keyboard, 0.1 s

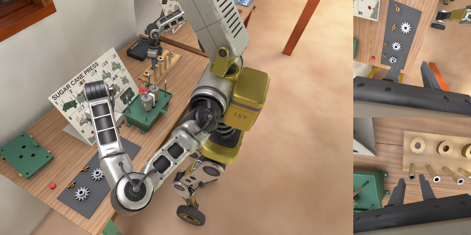R -84 841 1034, 0 100 0, 17 0 99, 32. L -198 668 436, 0 100 0, 92 0 -39, 42. Base. Camera 975, 4 79 61, 100 -5 0

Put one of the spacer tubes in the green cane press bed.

R> f3
